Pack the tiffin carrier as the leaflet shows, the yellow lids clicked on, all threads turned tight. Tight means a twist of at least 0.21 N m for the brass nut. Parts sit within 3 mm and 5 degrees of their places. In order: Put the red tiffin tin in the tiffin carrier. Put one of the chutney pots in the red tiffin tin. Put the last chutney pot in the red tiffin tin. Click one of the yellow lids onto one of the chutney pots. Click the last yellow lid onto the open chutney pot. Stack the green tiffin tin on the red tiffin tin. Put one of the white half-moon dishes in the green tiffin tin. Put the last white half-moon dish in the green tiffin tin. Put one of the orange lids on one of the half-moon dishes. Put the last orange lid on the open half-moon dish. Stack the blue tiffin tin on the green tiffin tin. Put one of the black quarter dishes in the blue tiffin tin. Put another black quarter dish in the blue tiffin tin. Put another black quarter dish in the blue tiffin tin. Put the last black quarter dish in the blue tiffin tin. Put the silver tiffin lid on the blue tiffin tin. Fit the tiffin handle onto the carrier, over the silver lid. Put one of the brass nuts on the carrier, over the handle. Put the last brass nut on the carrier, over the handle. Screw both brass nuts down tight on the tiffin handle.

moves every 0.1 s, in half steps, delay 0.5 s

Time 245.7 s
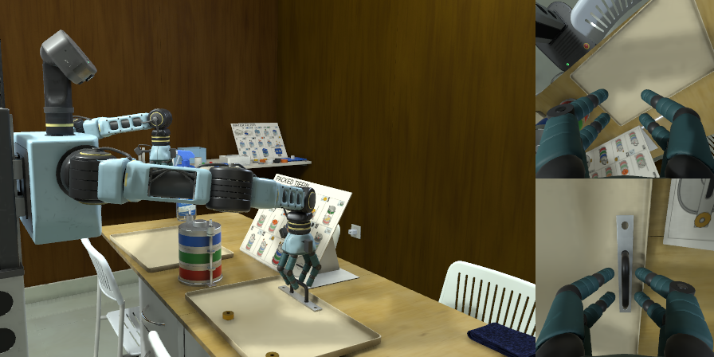C509 R522616556500600500588500548026t519479631i519521631m481521631r481479631e480543494 L412570658500600499510501600040t518528631i519471631m481472631r481528631e337528660

hold
hold
hold
L500498496
hold
hold
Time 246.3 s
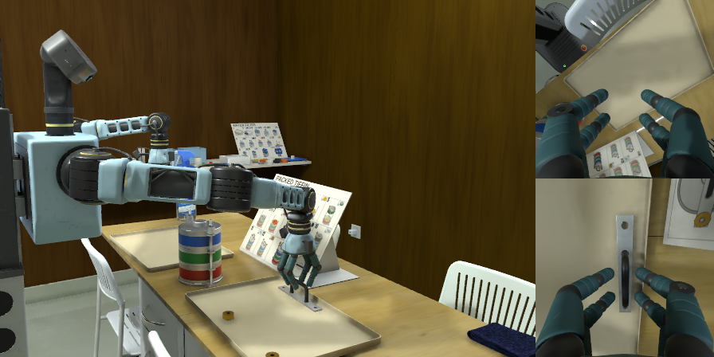C509 R522616556500600500588500548026t519479631i519521631m481521631r481479631e480543494 L411572659500600500509500600040t518528631i519471631m481472631r481528631e336528660

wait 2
Rt500504500i500495500m500495500r500505500
hold
Rt500504500i500495500m500494500r500505500
Rt500504500i500495500m500495500r500505500
Rt500504500i500495500m500495500r500505500
Rt500504500i500495500m500495500r500505500
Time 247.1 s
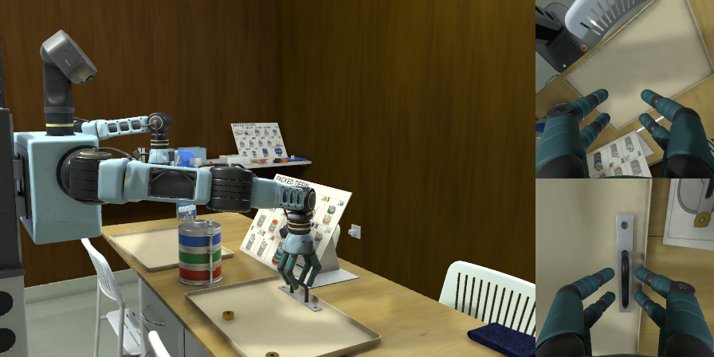C509 R522616556500600500588500548022t519481631i519519631m481519631r481481631e480543494 L412572659500600500509500600040t518528631i519471631m481472631r481528631e336528660

Rt500504500i500495500m500495500r500505500
Rt500504500i500495500m500494500r500505500
Rt500501500i500498499m500497499r500502499
Rt500506497i500489494m500488494r500512494
Rt500513494i500479489m500478488r500522489
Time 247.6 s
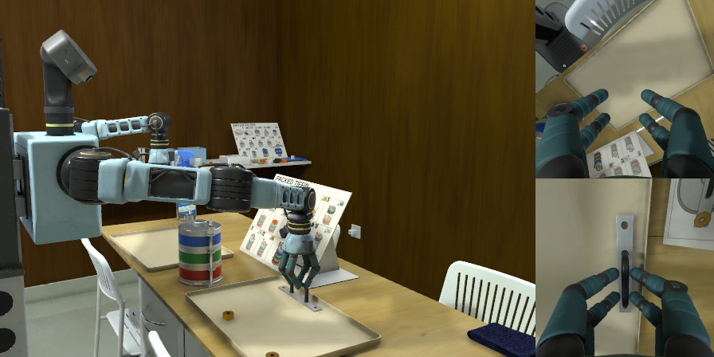C509 R522616556500600500588500548009t519487631i519512631m481512631r481488631e480543494 L412572659500600500509500600040t518528631i519471631m481472631r481528631e336528660

Rt500517491i500474485m500473484r500527484
Rm500474485
Rr500526485
hold
Rt500515493
hold
